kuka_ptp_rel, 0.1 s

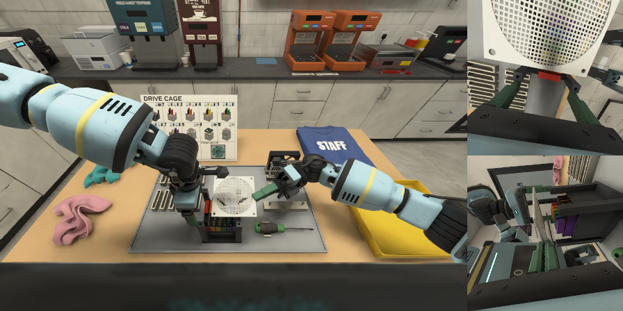R joints 64 44 -75 95 -27 67 -16, 351 -65 175, -45 89 -7, 15 0 -99, 3. L joints 126 25 -126 124 -84 57 0, 339 109 145, 0 0 -100, -100 0 0, 93. Torso joints 502. Base. Head 0 46. Camera 115 1 588, 69 0 -72, 0 -100 0

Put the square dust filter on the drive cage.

R: PTP_REL {A1 -0.03, A2 -1.13, A3 -1.37, A4 -0.49, A5 1.21, A6 -0.79, A7 0.57}
R: GRIP(0.3)
L: PTP_REL {A1 0.06, A2 0.00, A3 0.03, A4 0.03, A5 0.02, A6 0.03, A7 0.02}
